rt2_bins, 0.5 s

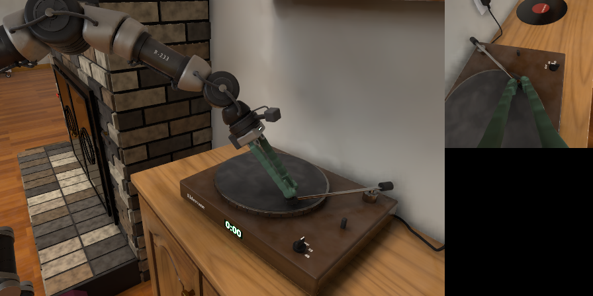R 730 -442 124, 34 -54 -77, -85 -53 0, 9. Camera 283 -833 511, 51 74 -45, 82 -57 0

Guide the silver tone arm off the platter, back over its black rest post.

0 122 111 128 128 128 149 236
